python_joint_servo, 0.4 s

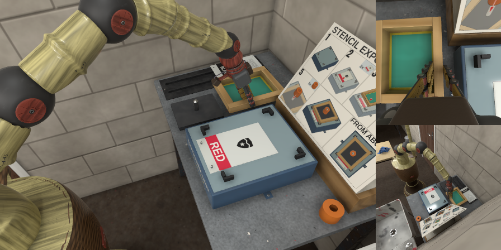R joints -22 59 1 69 -17 33 38, 836 277 78, 36 -3 -93, -7 -100 0, 26. Torso joints 248. Base. Camera 400 -399 800, 18 66 -73, 93 -35 -9
arm.servo_j([-0.382, 1.025, 0.019, 1.207, -0.295, 0.573, 0.670])
arm.gripper.move(0.026)
torso.move(0.248)
base.move(0.000, 0.000, 0.000)

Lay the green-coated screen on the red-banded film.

arm.servo_j([-0.411, 0.793, 0.068, 1.438, -0.326, 0.527, 0.734])
arm.gripper.move(0.000)
